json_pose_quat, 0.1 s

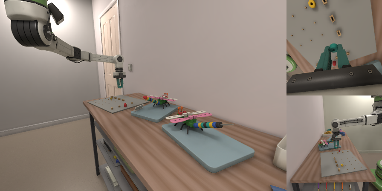R 891 106 146, -2 -4 -100, 94 -34 0, 20. Base. Camera 164 -762 325, 75 63 -23, 64 -77 -1
{"arm": {"position": [0.891, 0.106, 0.146], "rotation": [0.011, 0.817, 0.576, -0.017], "gripper": 0.020}, "base": [0.000, 0.000, 0.000]}

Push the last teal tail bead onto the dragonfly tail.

{"arm": {"position": [0.896, 0.088, 0.173], "rotation": [-0.033, 0.793, 0.607, 0.040], "gripper": 0.013}}
